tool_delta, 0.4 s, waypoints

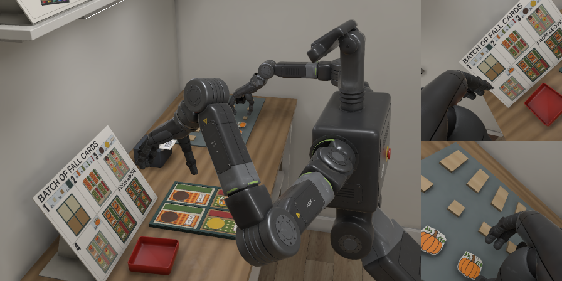R 110 849 1859, -1 100 0, -97 -1 24, 46, tips 15 16 124, 24 78 125, 6 78 125, -10 40 66, -22 39 59. L -108 558 938, 0 100 0, 91 0 -41, 96, tips 15 12 123, 21 -106 124, 4 -106 125, -13 -107 122, -28 -104 102. Base. Camera 1725, -1 47 88, 100 3 0

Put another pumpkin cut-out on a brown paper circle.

R503501556500500503500t500500500i500500500m500501500r500500500l500499500 L500500500500500500500 B500500500
